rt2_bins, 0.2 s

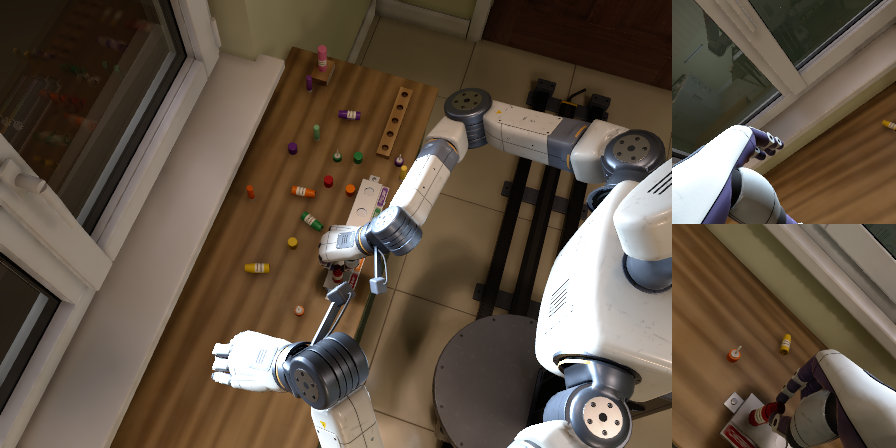R 526 17 847, 0 0 -100, 98 18 0, 2, tips 15 35 124, 16 59 125, 7 45 62, -10 43 56, -22 42 51. L 539 307 1171, 0 0 -100, -100 0 0, 96, tips 15 12 123, 21 -106 124, 4 -106 125, -13 -107 122, -28 -104 102. Base. Camera 380 467 2144, 13 -38 -92, -94 -33 1

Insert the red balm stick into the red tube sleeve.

0 128 128 127 128 128 128 241 127 123 129 127 133 129 128 128 128 128 128 128 128 128 128 128 128 128 128 128 128 0 128 128 128 128 128 128 128 128 128 128 128 128 128 128 128 128 128 128
